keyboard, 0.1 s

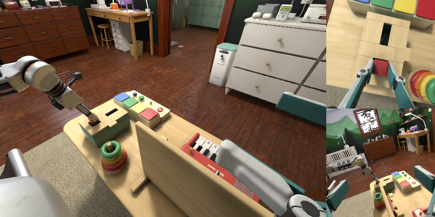R 114 123 127, -62 7 78, 78 8 61, 144. L -326 444 478, 23 93 28, 76 0 -64, 33. Camera 1087, 0 64 77, 100 0 0

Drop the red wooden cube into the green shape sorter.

L> f4 x8
